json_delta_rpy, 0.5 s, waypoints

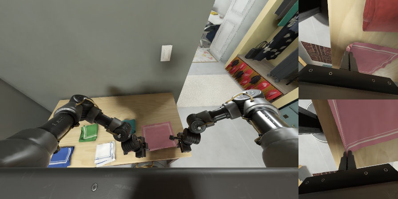R 296 -206 821, -1 8 -100, 100 9 0, 2. L 275 14 821, 5 -41 -91, 100 10 1, 2. Base. Head 0 52. Camera 125 0 1566, 61 0 -79, 0 -100 0

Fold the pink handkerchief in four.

{"right": {"position": {"x": 25.5, "y": 6.0, "z": 27.3}, "rotation": {"roll": -0.8, "pitch": 0.7, "yaw": 0.7}, "grip": 0.00}, "left": {"position": {"x": 23.6, "y": 5.0, "z": 27.0}, "rotation": {"roll": 1.1, "pitch": -1.1, "yaw": 0.3}, "grip": 0.00}}
